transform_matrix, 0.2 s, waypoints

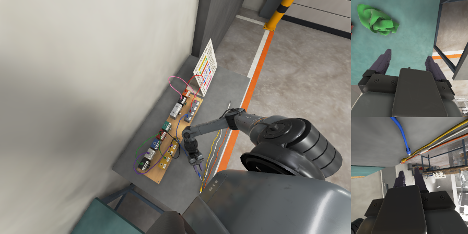R 55 -123 91, -74 33 -59, -38 -92 -5, 28. L 166 627 223, 0 0 -100, 0 -100 0, 94. Base. Head -45 68. Camera 200 -40 976, 26 -26 -93, -71 -71 0
right matrix: 0.563 -0.378 -0.735 0.055 -0.188 -0.925 0.331 -0.123 -0.805 -0.048 -0.592 0.091; gripper: 0.028
left matrix: 1.000 0.000 -0.001 0.166 0.000 -1.000 0.002 0.627 -0.001 -0.002 -1.000 0.223; gripper: 0.094
base: 0.000 0.000 0.000
head: -0.786 1.194

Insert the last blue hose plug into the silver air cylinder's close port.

right matrix: 0.535 -0.367 -0.761 0.052 -0.209 -0.930 0.302 -0.121 -0.819 -0.003 -0.574 0.069
left matrix: 1.000 0.000 0.000 0.166 0.000 -1.000 0.000 0.627 0.000 0.000 -1.000 0.223
